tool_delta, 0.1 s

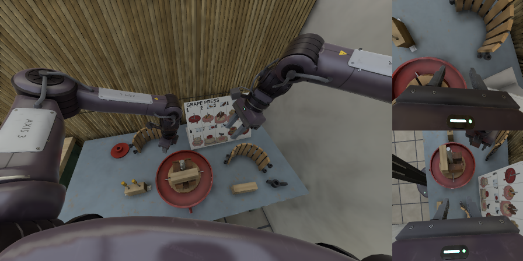R 133 385 305, -37 93 -8, -23 -1 97, 41. L -149 581 360, -22 97 8, 29 -1 96, 57. Base. Camera 735, 0 78 62, 100 0 0

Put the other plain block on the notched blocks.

R482511468500500500500 L452501481502494495500 B500500500
